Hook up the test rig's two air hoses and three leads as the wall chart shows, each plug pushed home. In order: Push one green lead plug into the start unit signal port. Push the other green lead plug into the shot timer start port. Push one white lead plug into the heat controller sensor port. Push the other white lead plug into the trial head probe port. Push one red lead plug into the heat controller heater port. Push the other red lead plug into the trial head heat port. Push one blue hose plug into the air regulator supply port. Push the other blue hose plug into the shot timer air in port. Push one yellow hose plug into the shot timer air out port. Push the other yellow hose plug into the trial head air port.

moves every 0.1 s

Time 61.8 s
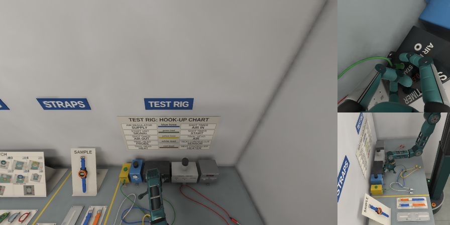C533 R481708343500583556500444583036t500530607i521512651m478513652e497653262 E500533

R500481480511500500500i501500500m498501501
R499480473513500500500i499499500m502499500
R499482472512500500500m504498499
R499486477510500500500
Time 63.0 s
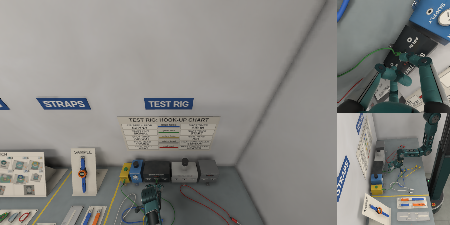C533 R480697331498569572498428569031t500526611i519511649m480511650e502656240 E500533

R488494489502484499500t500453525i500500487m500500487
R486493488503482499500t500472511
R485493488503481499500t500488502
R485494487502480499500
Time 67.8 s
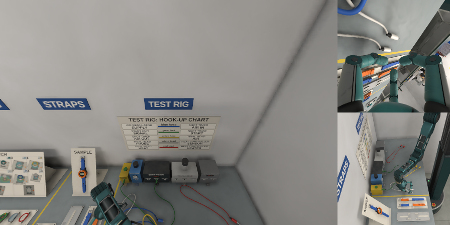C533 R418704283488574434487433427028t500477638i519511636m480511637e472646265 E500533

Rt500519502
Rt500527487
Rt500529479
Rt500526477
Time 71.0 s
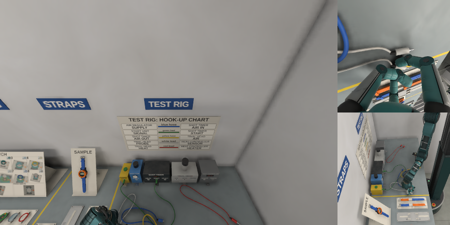C533 R420718283478594474440466428021t500530606i511507637m489507636e479652253 E500533

Ri486493488
Ri486493488
Ri486493488
hold
R500498500
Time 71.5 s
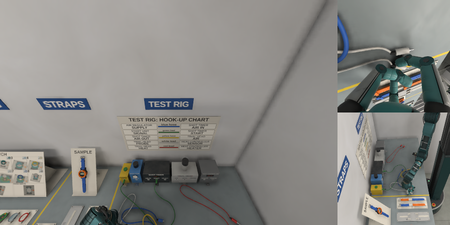C533 R420718283478594474440466428021t500530606i511507637m489507636e479652253 E500533

R500491500496500503500
R501483500492500507500
R505475502490502511500
R510472504490505513500
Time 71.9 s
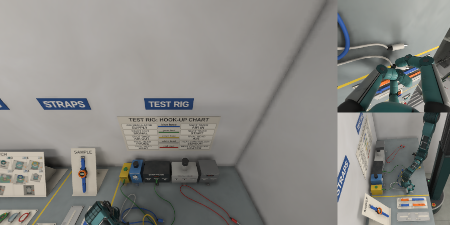C533 R421711283470589466442455432021t500530606i511507637m489507636e482652253 E500533

R521473506494509513500
R530478509499513511500
R536484509503517508500
R538487510503519506500
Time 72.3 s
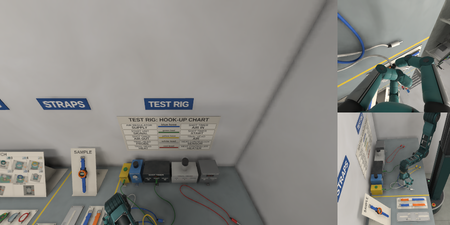C533 R431702287451582470440443444021t500530606i511506637m489507636e494655247 E500533

R538489510503519504500
R536491510502519503500
R535493510502519503500
R535493510501519502500
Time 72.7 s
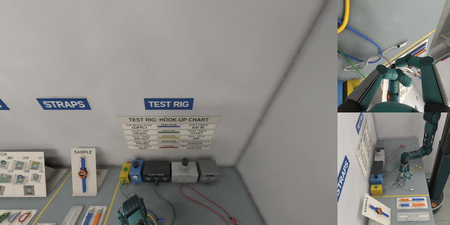C533 R446698292440579488430441460020t500530606i511506637m489507636e503656238 E500533

R534493510501519502500
R533494509500520501500
R532496509500520501500
R532497509500520501500
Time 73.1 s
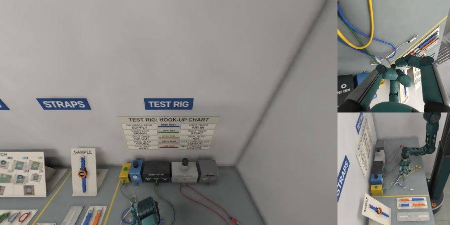C533 R458695295437578503423440478021t500530606i511506637m489507636e506655230 E500533

R532497509500519501500
R532497509500519501500
R531497509500520501500
R531498509500520501500
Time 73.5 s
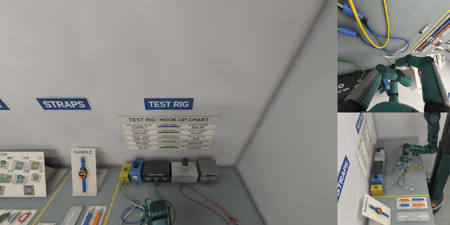C533 R473694300440576522422438502021t500530606i511506637m489507636e505655225 E500533

R531498509500520501500
R531498509500520501500
R532498509500519501500
R532499510500519501500
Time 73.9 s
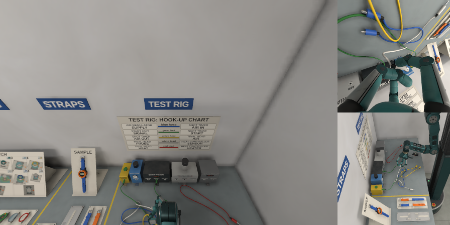C533 R486693304447575538427436523021t500530606i511507637m489506636e502654223 E500533

R533499510500520501500
R534500510500520501500
R535500511500520501500
R536500511500520500500
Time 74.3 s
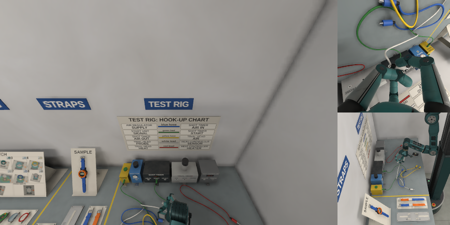C533 R500693309458574552437435542021t500530606i511507637m489506636e499655224 E500533

R537500512500520500500
R539501512500519501500
R541502513500520502500
R542502514500520501500
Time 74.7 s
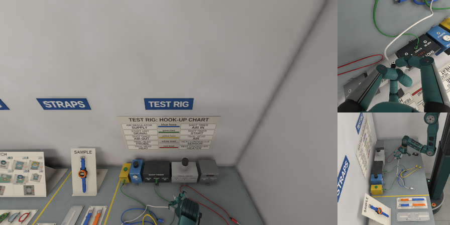C533 R514693314470574561450434556020t500530606i511507637m489506636e499655231 E500533

R544503514500520501500
R547505515499519502500
R549507516498519503500
R550508516497519503500
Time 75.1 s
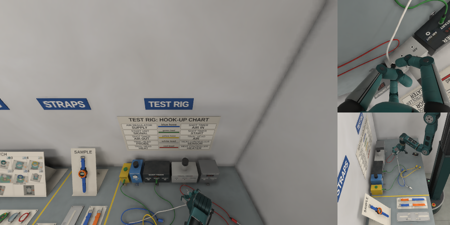C533 R536695321487574567472433569021t500530606i511507637m489506636e504656241 E500533

R550510516496519504500
R549511516495517504500
R541510513495514504500
R530508509496510504500
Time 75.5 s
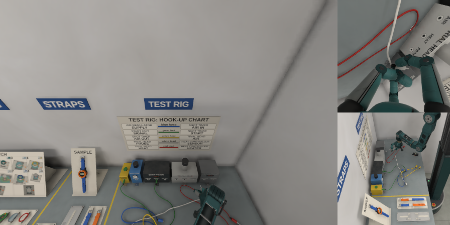C533 R555699327498577564494436577021t500530606i511507637m489506636e514654253 E500533

R517505505497506502500
R509502503498503501500
hold
hold
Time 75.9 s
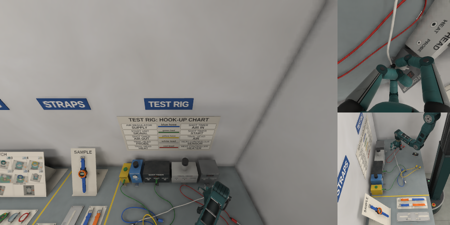C533 R560701329500579561500439579021t500530606i511507637m489506636e518653257 E500533

hold
hold
hold
R512495499501502500500
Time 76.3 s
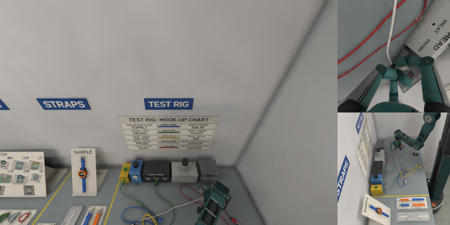C533 R560701328500579561500439579021t500530606i511507637m489506636e518653257 E500533

R524490497501504500500
R531486497502505499500
R532485497501505499500
R533485496501505500500
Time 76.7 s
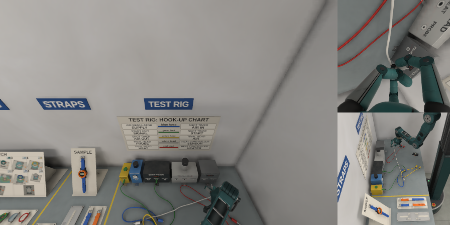C533 R571696327504578563504437578020t500530606i511507637m489506636e523651259 E500533

R533485496501506500500
R532486496502506500500
R532486497502506499500
R532485497501505499500
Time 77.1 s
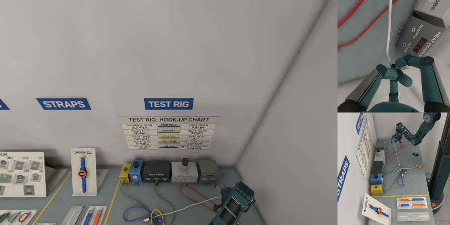C533 R585690326509576564510435575021t500530606i511507637m489506636e531648262 E500533

R533485497501505499500
R532485496501506500500
R531486496501506500500
R528487497501505500500
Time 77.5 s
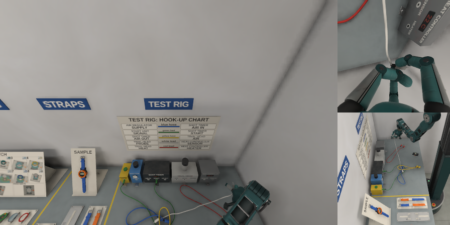C533 R598684325514575564516434573021t500530606i511507637m489506636e539643264 E500533

R524490498501504500500
R516493498
R508496499
R502499500500501499500
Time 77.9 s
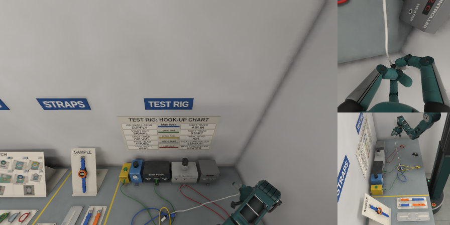C533 R605681324516575565519433572021t500530606i511507637m489506636e544640265 E500533

hold
hold
hold
hold
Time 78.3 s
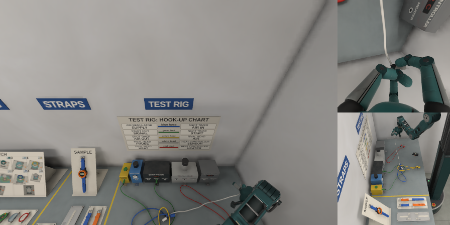C533 R606681324518574564519433572021t500530606i511507637m489506636e544640265 E500533

R500487500504501499500
R500475501509502498500
R500467501511503496500
R500466500511503496500
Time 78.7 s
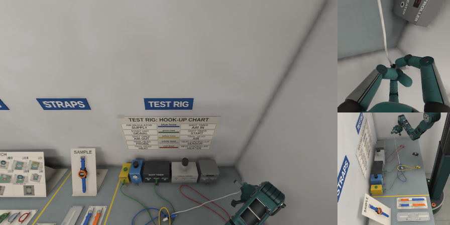C533 R606673324522567571519426565020t500530606i511507637m489506636e543642263 E500533

R500465501512503496500
R500466501512504496500
R500466502512504496500
R500465502511503496500
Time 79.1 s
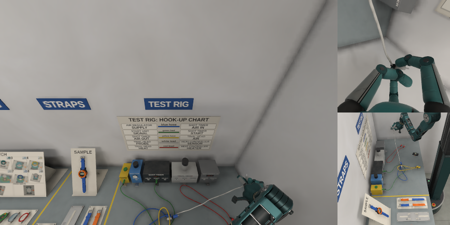C533 R606658325529554579517416551021t500530606i511507637m489506636e541644261 E500533

R500465502511503496500
R500465502512503496500
R500466502512503496500
R500467501512503496500
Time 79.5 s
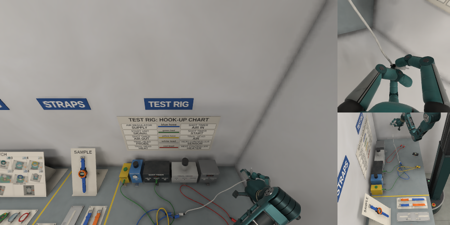C533 R606643326536539585514408536021t500530606i511506637m489506636e541644259 E500533

R500470501510503496500
R500476501508503497500
R500484501506502498500
R500492501
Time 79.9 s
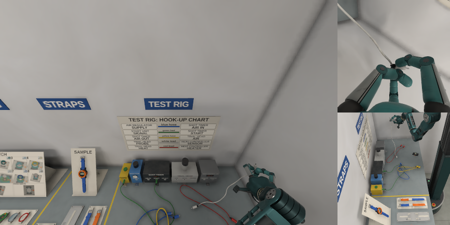C533 R606633326540527587511404524021t500530606i511506637m489506636e541644258 E500533

R500497501
hold
hold
hold
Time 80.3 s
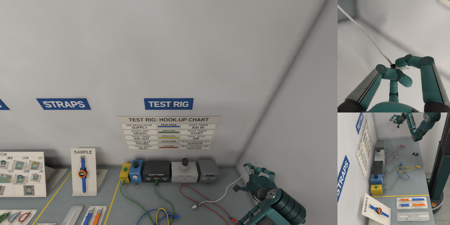C533 R606632327541526588511403524021t500530606i511506637m489506636e541644259 E500533

hold
R499515499495499500500
R497531498490498501500
R495545498486497503500
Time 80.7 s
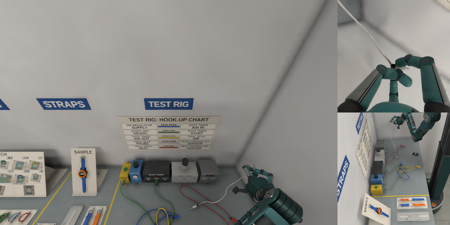C533 R606638326539532586511405530020t500530606i511506637m489506636e540645259 E500533

R494550498483496504500
R494553497481495505500
R494551497481495505500
R495548498482494506500
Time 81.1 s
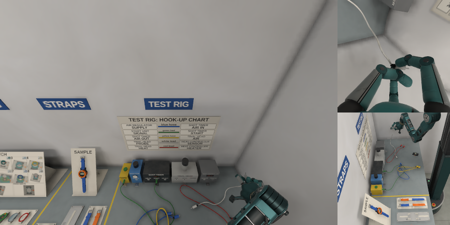C533 R603660325531554578514416553021t500530606i511506637m489506636e538645260 E500533

R495545499482494507500
R495542499482493508500
R492540499483493507500
R480538502487493505500
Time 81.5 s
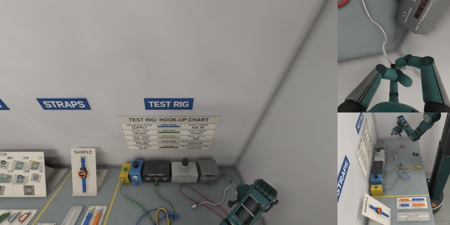C533 R600678324517574564515433573021t500530606i511506637m489506636e540643265 E500533

R466536505492492503500
R456532507497492501500
R452528508500492500500
R450526508501492500500
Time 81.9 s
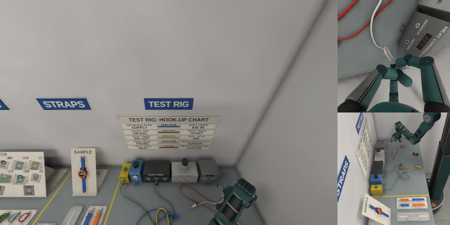C533 R584692327509579561508439579021t500530606i511506637m489506636e531647264 E500533

R451527509500492501500
R456528512497495502500
R463528515493498503500
R478524518488502502500
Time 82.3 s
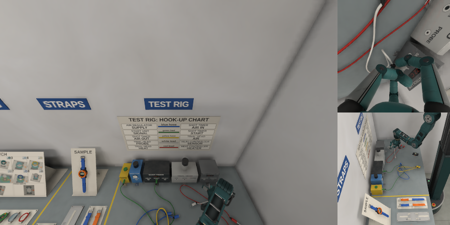C533 R566703331503582558504442582021t500530606i511506637m489506636e522650263 E500533

R491518518486506502500
R499512515487507501500
R500508510491505501500
R500504505495503500500
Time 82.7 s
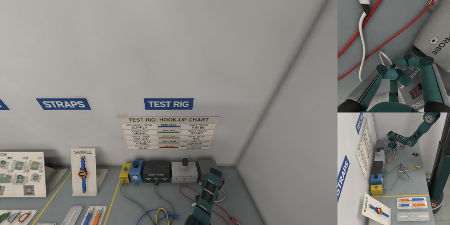C533 R564710336505590542511457590020t500530606i511506636m489506636e525645273 E500533

hold
R500500500499500500500
hold
hold
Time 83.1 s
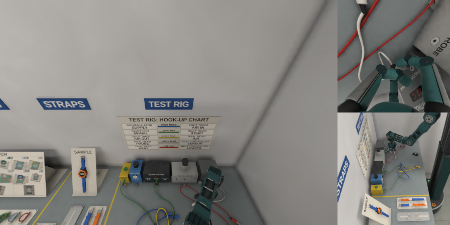C533 R564710337506591540512459591021t500530606i511506636m489506636e526644275 E500533

hold
hold
R499500504500499500500
R499500507
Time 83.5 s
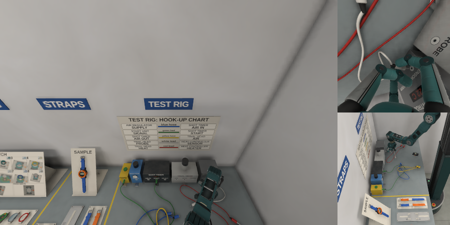C533 R564710338505591540512459591021t500530606i511506636m489506636e526644276 E500533

R501500508500499500500
R502501505
R502501504
R501501503
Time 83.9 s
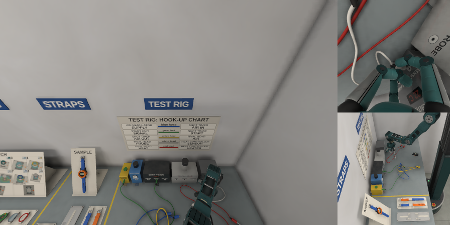C533 R564710340505591540511459591021t500530606i511506636m489506636e527642278 E500533

R501498503
R500495504
R500493505
R500493506
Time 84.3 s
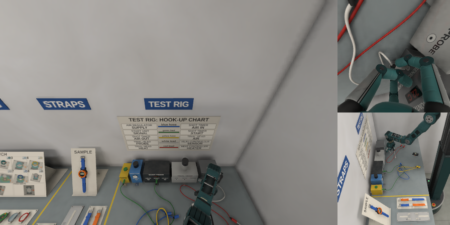C533 R564710341505592540511460591021t500530606i511506636m489507636e528642279 E500533

R500494505
R501496505
R501497505
hold
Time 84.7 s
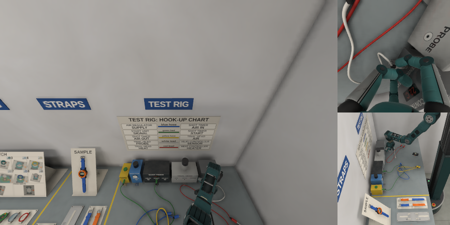C533 R564708342505592540511460591020t500530606i511506636m489507636e528641280 E500533

hold
R501499506501498500500
R501499509501497500500
R501498512
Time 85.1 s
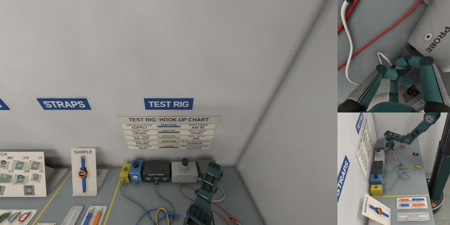C533 R564709343504592540509460591021t500530606i511506636m489507636e528641281 E500533

R502496513
R501496514
R500496514502499499500
R501496512503500499500
